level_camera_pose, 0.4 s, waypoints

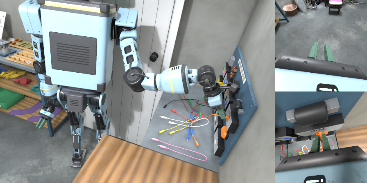R 439 534 633, 57 80 -19, -32 -1 -95, 10. L -607 1095 994, -33 55 -77, -84 20 50, 22. Base. Camera 1598, 6 58 82, 99 -11 0
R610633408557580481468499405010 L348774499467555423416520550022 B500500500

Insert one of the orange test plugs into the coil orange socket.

R610634408557580480468499405000 L349774498467555423416520550022 B500499500
